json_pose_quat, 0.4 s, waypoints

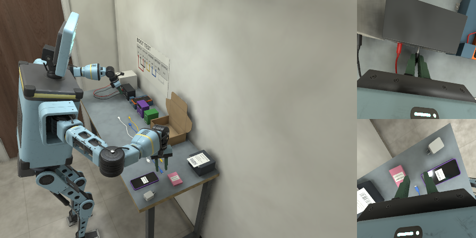R 421 -501 966, -7 -26 -96, -96 27 0, 36. L 560 459 907, 36 -1 -93, -1 -100 1, 9. Base. Camera -29 -1261 1907, 47 67 -57, 85 -53 7
{"right": {"position": [0.421, -0.501, 0.966], "rotation": [0.107, 0.599, -0.789, 0.082], "gripper": 0.036}, "left": {"position": [0.560, 0.459, 0.907], "rotation": [0.004, 0.983, -0.004, 0.183], "gripper": 0.009}, "base": [0.000, 0.000, 0.000]}

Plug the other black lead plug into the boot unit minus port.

{"left": {"position": [0.571, 0.459, 0.907], "rotation": [0.001, 0.983, -0.005, 0.184], "gripper": 0.000}}
